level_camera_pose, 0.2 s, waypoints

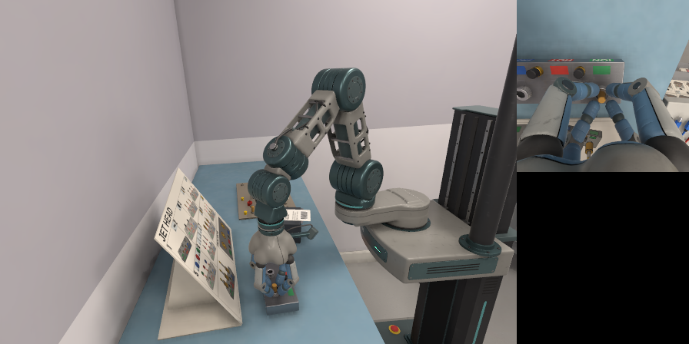R 9 509 555, 0 100 0, -61 0 -80, 21, tips 0 -21 157, 20 0 158, 0 20 157, -21 0 156. Base. Camera 568, -2 35 94, 100 6 0
R502627389500600500439500420021t500500500i500500500m500500500r500500500 B500500500

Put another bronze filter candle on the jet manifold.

R502627389500600500439500420025t500499500i502500500m500503500r499500501
